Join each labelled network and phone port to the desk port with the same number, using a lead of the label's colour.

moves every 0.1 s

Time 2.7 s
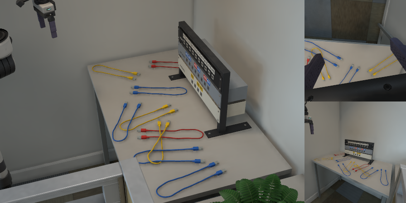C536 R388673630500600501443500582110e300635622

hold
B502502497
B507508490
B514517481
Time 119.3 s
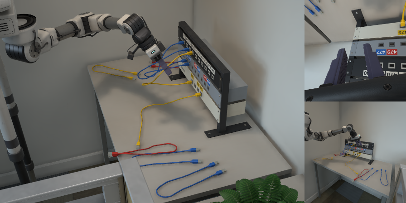C536 R510702586555580476491534594028e421682665

R485497450475509506500e498501501
R483493448472508507500e498499502
R481486448470507508500e497500502
R481479450467506509500e497501502
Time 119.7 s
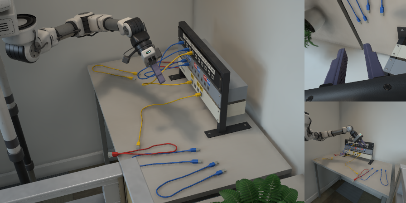C536 R503698564543568441495567574028e421682665

R482471453465504510500e497502501
R485464458464501512500e497502502
R490457465462498513500e497500502
R496454474461495515500e497503501
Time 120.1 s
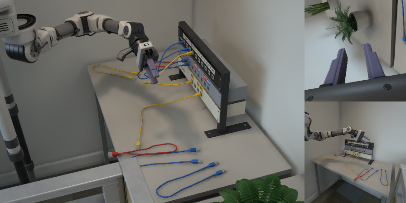C536 R497683548534536413481593531028e420681666

R504451484460492516500e496502502
R513451494460489518500e497503501
R522455505461486521500e498502501
R530460515461484525500e499503500
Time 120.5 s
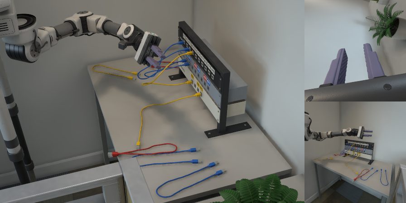C536 R504663547545496411455585473028e418681667

R536468524461482528500
R539476530461482531500e500502500
R539485533461482533500e502502499
R537494534461483536500e504503497
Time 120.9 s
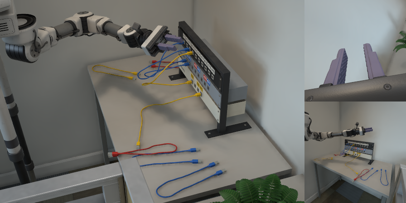C536 R520655560572479434441531425028e419681666

R533503532460485538500e505502497
R528510529459486540500e506502497
R522517524459487540500
R515523518460488540500
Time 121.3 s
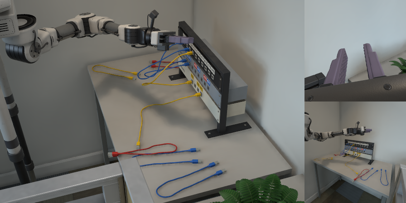C536 R530660571591495459461454420028e421682665

R508529513461488540500
R500533508464487540500e509499494
R492536502467487540500e509496495
R484538498470488539500e509498493
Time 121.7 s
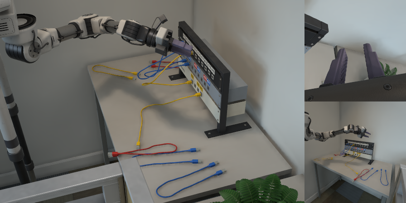C536 R529674574590530470514412454028e425683662

R477537495473488538500e508500494
R471535492477488537500e508499494
R466532491481488536500e509498493
R462528490484490535500e507499495
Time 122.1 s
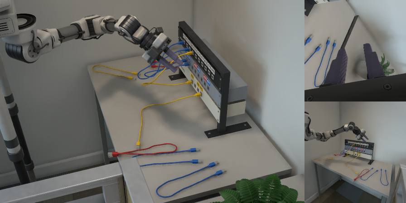C536 R517688571571563469563423489028e428683660

R459524490487491533500
R458519491490491531500
R458515492493492529500
R459511493495494527500
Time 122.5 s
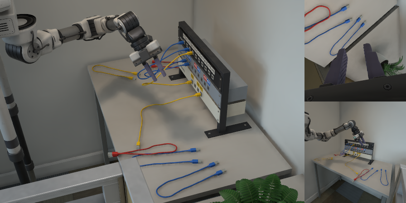C536 R499695567543584466590457507028e430683658

R461508495497495524500
R464505497499496521500
R468503498500497518500e504500497
R472501499500497516500e504502496
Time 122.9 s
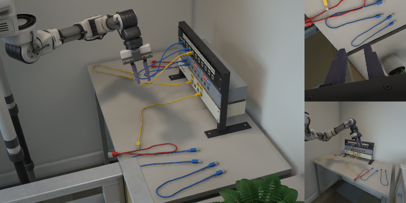C536 R484697566520592467598484513028e432682657

R476501500500498514500e503502497
R481500501501498511500e503501497
R485499501501499508500
R490499500501499505500
